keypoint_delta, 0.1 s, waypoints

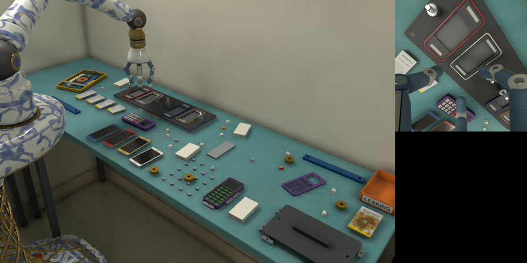R -216 618 1421, 1 100 1, 93 0 -38, 61, tips 0 -39 146, 33 19 146, -33 19 146. Base. Camera 1516, 1 51 86, 100 -2 0

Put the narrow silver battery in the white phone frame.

R457497489497500475499501522t500500500i500499500m501499500 B500501500
